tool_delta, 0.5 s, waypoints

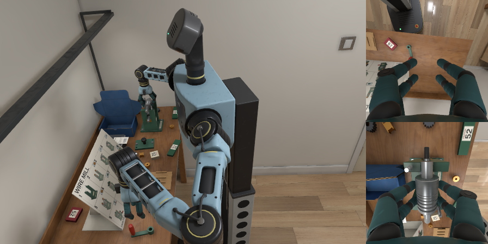R -299 909 1459, 0 100 1, 100 0 -4, 36, tips 19 -26 130, 19 26 131, -19 26 131, -19 -26 131. L -216 756 556, 1 100 0, 4 0 -100, 37, tips 19 27 131, 19 -26 131, -19 -26 131, -19 26 131. Base. Camera 1897, -5 59 80, 100 8 0

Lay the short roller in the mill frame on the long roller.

R499501530500500500485t500529488i500455474m500456475r500543474 L500501500500500500501i500500500m500500500r500499500 B500500500
